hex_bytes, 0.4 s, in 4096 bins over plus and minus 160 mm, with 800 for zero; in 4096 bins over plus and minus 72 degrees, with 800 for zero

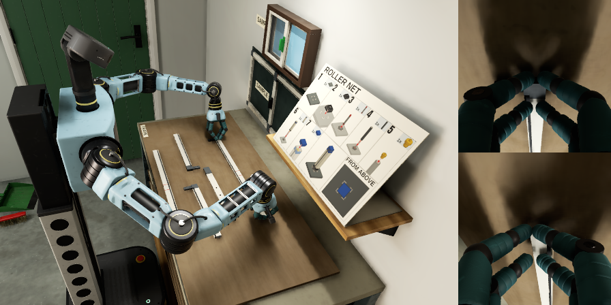R 177 900 862, 17 92 36, -93 26 -25, 0, tips 18 -10 131, 19 6 130, -19 10 131, -19 -10 131. L -8 904 1343, 10 96 -27, 94 0 34, 2, tips 19 10 131, 19 -8 131, -19 -10 131, -19 9 131. Base. Camera 937, 3 60 80, 100 -6 0

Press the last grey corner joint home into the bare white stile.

8BB7EE7C3800800800D888008008008008308068008008008008008008BE7FF7C3800800800F477F37F98028007F280A800800800800800800800800800
